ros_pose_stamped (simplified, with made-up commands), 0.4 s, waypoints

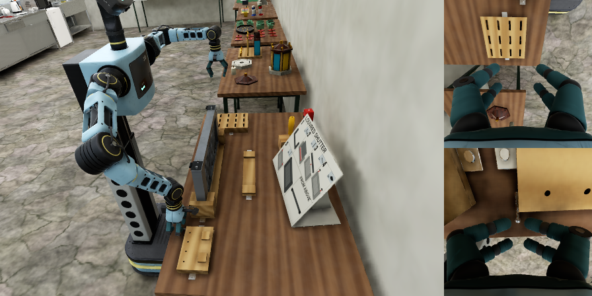R 260 -368 8, -6 0 -100, -4 -100 0, 16, tips 19 -16 109, 19 16 109, -19 16 109, -19 -16 109. L 365 460 329, 1 1 -100, -100 -1 -1, 57, tips 18 36 131, 19 -37 131, -19 -36 131, -19 36 131. Base. Camera 562 -1030 892, -11 80 -59, 99 9 -8
right_pose: {position: {x: 0.2602, y: -0.3677, z: 0.0080}, orientation: {x: -0.999, y: 0.019, z: 0.028, w: 0.001}}
right_gripper: {position: 0.0162}
right_thumb: {thumb_x: 0.0186, thumb_y: -0.0163, thumb_z: 0.1092}
right_index: {index_x: 0.0186, index_y: 0.0162, index_z: 0.1091}
right_middle: {middle_x: -0.0186, middle_y: 0.0165, middle_z: 0.1090}
right_ring: {ring_x: -0.0186, ring_y: -0.0161, ring_z: 0.1091}
left_pose: {position: {x: 0.3654, y: 0.4599, z: 0.3290}, orientation: {x: -0.709, y: 0.705, z: -0.002, w: 0.006}}
left_gripper: {position: 0.0566}
left_thumb: {thumb_x: 0.0182, thumb_y: 0.0363, thumb_z: 0.1311}
left_index: {index_x: 0.0186, index_y: -0.0365, index_z: 0.1313}
left_middle: {middle_x: -0.0186, middle_y: -0.0364, middle_z: 0.1311}
left_ring: {ring_x: -0.0186, ring_y: 0.0363, ring_z: 0.1309}
base: {forward: 0.0000, left: 0.0000, turn_left: 0.000}

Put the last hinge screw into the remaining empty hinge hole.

right_pose: {position: {x: 0.2620, y: -0.3669, z: -0.0080}, orientation: {x: -0.999, y: 0.019, z: 0.028, w: 0.001}}
right_gripper: {position: 0.0154}
right_thumb: {thumb_x: 0.0186, thumb_y: -0.0156, thumb_z: 0.1096}
right_index: {index_x: 0.0186, index_y: 0.0161, index_z: 0.1092}
right_middle: {middle_x: -0.0186, middle_y: 0.0164, middle_z: 0.1091}
right_ring: {ring_x: -0.0186, ring_y: -0.0160, ring_z: 0.1092}
left_pose: {position: {x: 0.3653, y: 0.4599, z: 0.3291}, orientation: {x: -0.709, y: 0.705, z: -0.002, w: 0.005}}
left_gripper: {position: 0.0576}
left_thumb: {thumb_x: 0.0182, thumb_y: 0.0369, thumb_z: 0.1312}
left_index: {index_x: 0.0186, index_y: -0.0369, index_z: 0.1313}
left_middle: {middle_x: -0.0186, middle_y: -0.0371, middle_z: 0.1310}
left_ring: {ring_x: -0.0186, ring_y: 0.0367, ring_z: 0.1310}
base: {forward: 0.0000, left: -0.0001, turn_left: 0.000}
